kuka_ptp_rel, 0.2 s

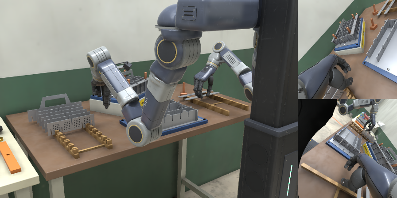R joints 43 41 -30 79 62 -115 -82, 457 -273 76, -1 0 -100, 1 100 0, 32, tips 15 23 125, 23 70 125, 6 70 125, -10 40 67, -22 39 60. L joints 17 27 -2 104 26 -101 -29, 496 231 112, 0 -2 -100, -90 45 -1, 20, tips 15 -29 124, 23 -64 126, 6 -64 125, -10 -41 66, -21 -39 60. Torso joints 610. Base. Camera -590 766 505, 79 -54 -30, -56 -83 0

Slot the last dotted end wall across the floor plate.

R: GRIP(32.3)
L: PTP_REL {A1 2.75, A2 1.41, A3 1.91, A4 -2.40, A5 -2.85, A6 1.62, A7 1.31}
